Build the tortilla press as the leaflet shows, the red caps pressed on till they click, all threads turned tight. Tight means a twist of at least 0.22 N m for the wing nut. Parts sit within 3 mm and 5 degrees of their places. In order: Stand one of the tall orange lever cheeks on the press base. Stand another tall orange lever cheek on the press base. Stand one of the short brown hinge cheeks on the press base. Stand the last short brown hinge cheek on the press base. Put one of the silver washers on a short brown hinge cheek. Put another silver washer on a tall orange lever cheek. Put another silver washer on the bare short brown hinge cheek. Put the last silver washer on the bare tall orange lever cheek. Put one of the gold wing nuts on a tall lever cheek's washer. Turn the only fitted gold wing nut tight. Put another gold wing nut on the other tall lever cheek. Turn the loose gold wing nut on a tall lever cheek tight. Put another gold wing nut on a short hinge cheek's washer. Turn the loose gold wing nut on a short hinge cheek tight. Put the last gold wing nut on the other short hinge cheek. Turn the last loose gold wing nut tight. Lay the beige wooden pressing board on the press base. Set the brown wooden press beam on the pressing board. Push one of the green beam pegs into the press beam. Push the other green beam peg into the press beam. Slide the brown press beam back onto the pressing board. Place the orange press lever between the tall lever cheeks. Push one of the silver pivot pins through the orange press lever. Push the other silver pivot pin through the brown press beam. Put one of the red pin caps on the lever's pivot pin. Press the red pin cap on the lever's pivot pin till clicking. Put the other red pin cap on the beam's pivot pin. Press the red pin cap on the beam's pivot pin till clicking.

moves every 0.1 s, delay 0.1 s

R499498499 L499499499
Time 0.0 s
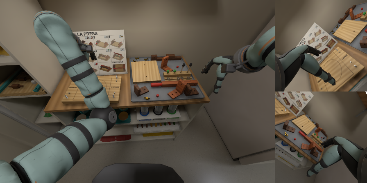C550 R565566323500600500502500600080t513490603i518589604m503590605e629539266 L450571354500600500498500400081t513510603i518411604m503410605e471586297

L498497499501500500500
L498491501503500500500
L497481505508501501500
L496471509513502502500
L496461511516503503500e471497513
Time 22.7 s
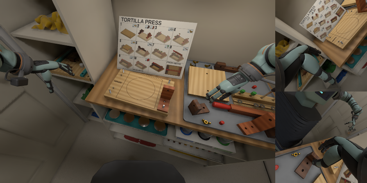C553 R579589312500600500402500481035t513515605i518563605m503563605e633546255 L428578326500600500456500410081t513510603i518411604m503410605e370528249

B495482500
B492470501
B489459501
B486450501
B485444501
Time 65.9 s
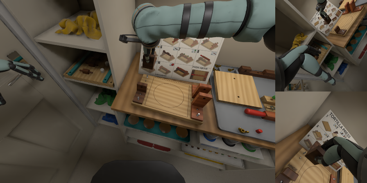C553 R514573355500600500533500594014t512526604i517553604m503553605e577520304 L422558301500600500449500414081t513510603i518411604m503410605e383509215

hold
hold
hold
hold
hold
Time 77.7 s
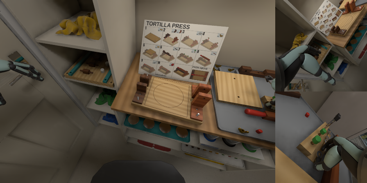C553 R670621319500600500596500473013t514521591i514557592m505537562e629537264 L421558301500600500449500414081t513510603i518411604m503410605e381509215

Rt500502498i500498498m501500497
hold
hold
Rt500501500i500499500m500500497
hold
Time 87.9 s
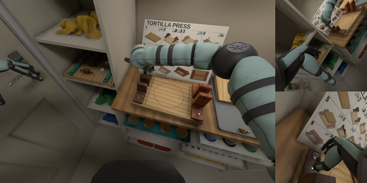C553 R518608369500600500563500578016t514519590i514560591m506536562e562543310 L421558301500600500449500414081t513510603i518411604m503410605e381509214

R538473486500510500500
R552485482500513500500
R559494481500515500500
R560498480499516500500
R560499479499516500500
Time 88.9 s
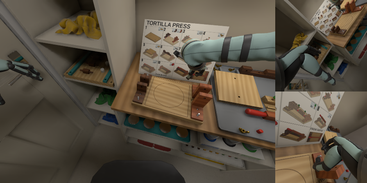C553 R575598349499600501593500536017t514519590i514560591m506536562e601526295 L421558301500600500449500414081t513510603i518411604m503410605e381509214

R560500479500516499500
R559501479499516500500
R559502479499516500500
R558504479500515499500
R558506480500514499500
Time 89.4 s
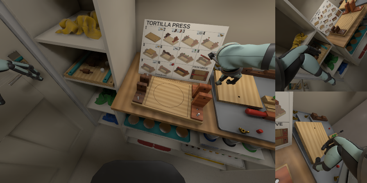C553 R608599338499600500600501506017t514519590i514560591m506536562e618525279 L421558301500600500449500414081t513510603i518411604m503410605e381509214

R558507480500514500500
R556508480500514500500
R556509480500514499500
R549509482500513499500
R537506486500510499500
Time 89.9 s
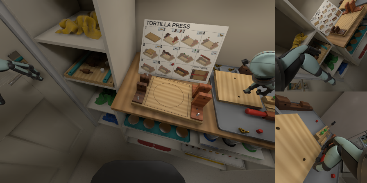C553 R639605327499600500598501479017t514519590i514560591m506536562e626528266 L421558301500600500449500414081t513510603i518411604m503410605e381509214

R523503491500505499500
R509500496
hold
hold
hold
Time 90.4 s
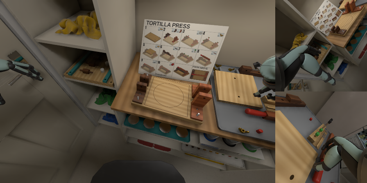C553 R648606324500600500596500473017t514519590i514560591m506536562e628530263 L421558301500600500449500414081t513510603i518411604m503410605e381509214

R499499499500501500500
R498499500
hold
hold
hold
B499497500
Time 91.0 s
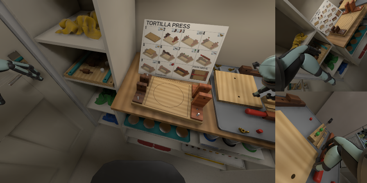C553 R647607324500600500596500472017t514519590i514560591m506536562e627530264 L421558301500600500449500414081t513510603i518411604m503410605e381509214

B496488500
B493475501
B489462501
B486453501
B484447501
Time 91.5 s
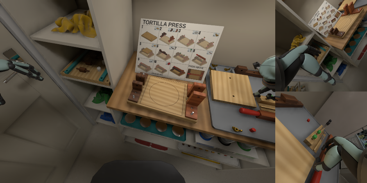C553 R649606324501600500596499472017t514519590i514560591m506536562e630530263 L422558301501600500449500414081t513510603i518411604m503410605e384509213

R501499499 B484444501
B484446502
B486452502
B489462501
B492474500
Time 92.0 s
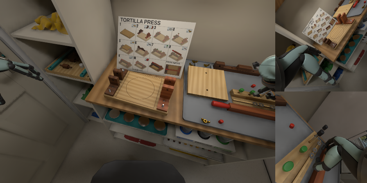C553 R647607325500600500596500472017t514519590i514560591m506536562e626530264 L421558301500600500449500414081t513510603i518411604m503410605e379509215

B496487500
hold
hold
hold
hold
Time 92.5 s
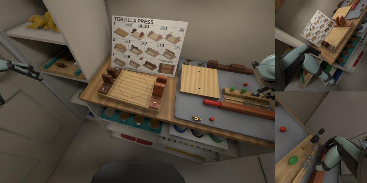C553 R647606325500600500596500472017t514519590i514560591m506536562e627530264 L420558302500600500449500414081t513510603i518411604m503410605e381509214

hold
hold
hold
hold
R499505500
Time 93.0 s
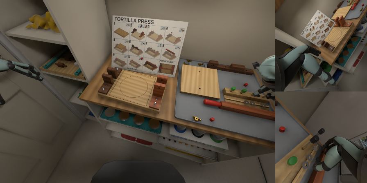C553 R647607325500600500596500472017t514519590i514560591m506536562e627530264 L421558301500600500449500414081t513510603i518411604m503410605e380509214

R500513500
R501515500
R502513500
R501507500
hold
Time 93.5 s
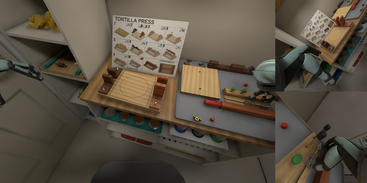C553 R648613325500600500596500472017t514519590i514560591m506536562e627532266 L421558301500600500449500414081t513510603i518411604m503410605e381509214

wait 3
R500498499
hold
R500498498
hold
R500498499
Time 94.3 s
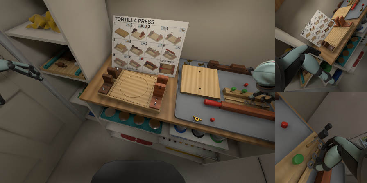C553 R648614325500600500596500472017t514519590i514560591m506536562e627533266 L421558301500600500449500414081t513510603i518411604m503410605e381509214

hold
R500500499
R500506499
R499512499
R499513499
R500511498
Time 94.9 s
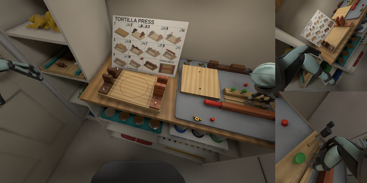C553 R648617325500600500596500472017t514519590i514560591m506536562e627534268 L421558301500600500449500414081t513510603i518411604m503410605e381509214

R500505499
hold
hold
Rt500502500i500498500
Rt501508500i501492500
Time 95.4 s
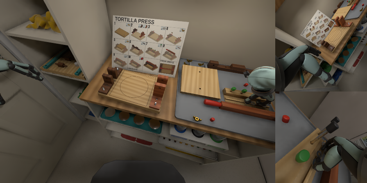C553 R648620325500600500596500472017t514519590i514560591m506536562e627535269 L421558301500600500449500414081t513510603i518411604m503410605e381509214

Rt501512500i501488500
Rt500501500i500499500
Rt500501499i500499499m500500498
Rt500500499i500499498m500500497
hold
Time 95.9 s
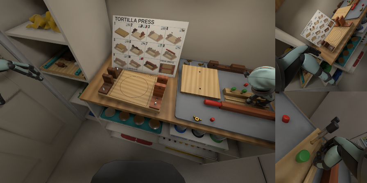C553 R648620325500600500596500472007t514526590i515554591m506537561e626535269 L421558301500600500449500414081t513510603i518411604m503410605e381509214

Rt500502500m500500497
Rt500502500i500498500m500500497
Rt500500501i500500502m500500504
Rt500503501i500497502
Rt500500501i500500501
Rt500503499i500497499m500500499
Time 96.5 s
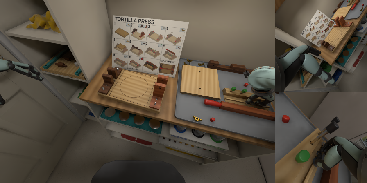C553 R648620325500600500596500472001t514529590i515550591m506536562e626535269 L421558301500600500449500414081t513510603i518411604m503410605e381509214

Rt501504499i501497499m500500497
hold
Rm500500497
Ri500498500m500500497
Rt500502500
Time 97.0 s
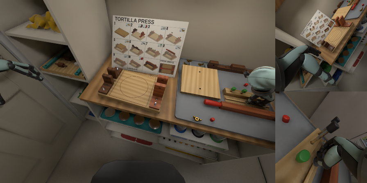C553 R648620325500600500596500472000t515533589i516547590m506536558e626535269 L421558301500600500449500414081t513510603i518411604m503410605e381509214

Rt499498501i499502501m500500505
hold
Rm500500502
Ri500502502m499501501
hold
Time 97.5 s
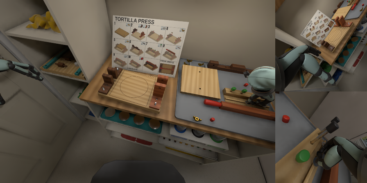C553 R648620325500600500596500472000t515532590i515548591m506536561e626535269 L421558301500600500449500414081t513510603i518411604m503410605e381509214

hold
R500499499i499501501m500500501
Rt500496500i499505501
Rt500490501i498512500
Rt499488501i497517500
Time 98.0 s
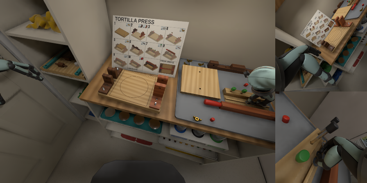C553 R648620325500600500596500472001t514529590i515550592m505537562e627535269 L421558301500600500449500414081t513510603i518411604m503410605e381509214

Rt499491500i497515499
Rt499493500i499504499
Rt500495500i500497500
R500495499
R500484499
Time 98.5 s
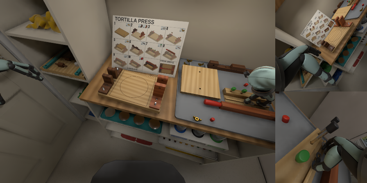C553 R648620325500600500596500472019t514517590i514562591m505537562e626535268 L421558301500600500449500414081t513510603i518411604m503410605e381509214

R499476499t500501500i500499500
R500484499
R500496499t500502500
R500500499
hold
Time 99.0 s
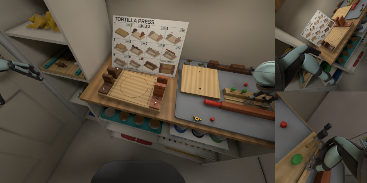C553 R648614325500600500596500472018t514518590i514561592m505537562e627533266 L421558301500600500449500414081t513510603i518411604m503410605e381509214

hold
hold
R497506499
R495513500
R496513500
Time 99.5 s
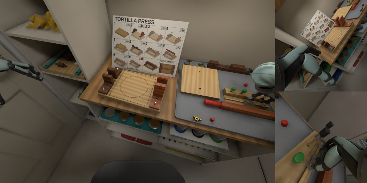C553 R647616325500600500596500472018t514518590i514561592m505537562e627533267 L421558301500600500449500414081t513510603i518411604m503410605e381509214

R498510499
R500505499
R500501499
hold
Rt500502501i500497500
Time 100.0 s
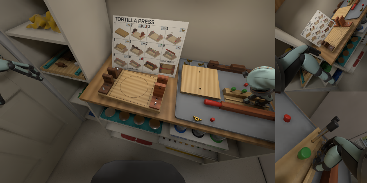C553 R647620325500600500596500472017t514519590i514561592m505537562e627536269 L421558301500600500449500414081t513510603i518411604m503410605e381509214

Rt501507501i501492500
Rt501511501i502488500
Ri501495500
Rt500506501i500495500
Rt500494500i500498499
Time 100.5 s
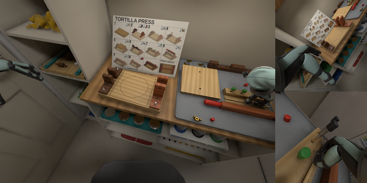C553 R647620325500600500596500472003t515529590i515552592m505537562e627536269 L421558301500600500449500414081t513510603i518411604m503410605e381509214

Rt500494499i501496498m500500497
Rt500495499i501496498
Rt500501500i500496499
Rt500501500i500497499m500500497
Rt500501500
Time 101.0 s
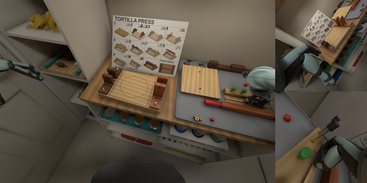C553 R647620325500600500596500472003t514526589i516547591m505537559e626536269 L421558301500600500449500414081t513510603i518411604m503410605e381509214

Rt500501500i500497499m500500497
hold
Rt500500501i500501501m500500499
Rt500495502i499508502m500500502
Rt499491502i498514502m500498504
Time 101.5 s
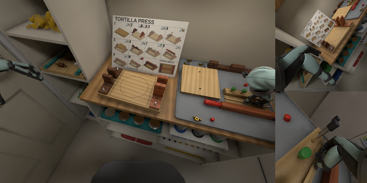C553 R647620325500600500596500472001t515528589i516546590m505537556e626536269 L421558301500600500449500414081t513510603i518411604m503410605e381509214

Rt499491502i498513501m500500506
Rt500492502i499508500
Rt500494501i499504499
Ri500501500
R500499499t500497501
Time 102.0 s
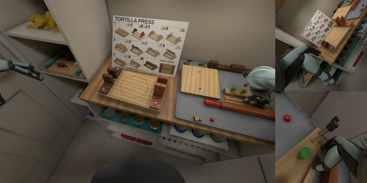C553 R647620325500600500596500472018t514518590i514560591m505536562e627536269 L421558301500600500449500414081t513510603i518411604m503410605e381509214

R500490499
R500477499t500499501
R500479499t500502500
hold
hold
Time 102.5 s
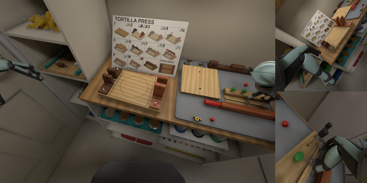C553 R647614325500600500596500472019t514517591i514560592m505537562e627533266 L421558301500600500449500414081t513510603i518411604m503410605e381509214

hold
Rt500501500
R500499499
R495494500
R487488502
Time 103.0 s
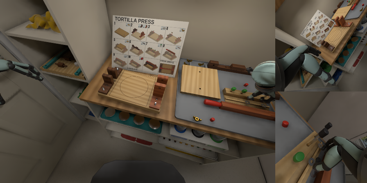C553 R647614325500600500596500472017t514518591i514560592m505537562e627533266 L421558301500600500449500414081t513510603i518411604m503410605e381509214

R486493502500499500500
R490505501
R495508501
hold
hold
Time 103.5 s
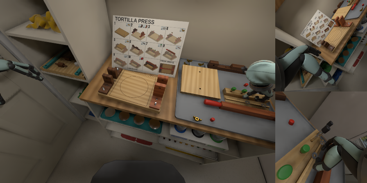C553 R642614326500600500596500473017t514519591i514560592m505537562e626533268 L421558301500600500449500414081t513510603i518411604m503410605e381509214

hold
R501506499
R502513499
R501513499
R500510499
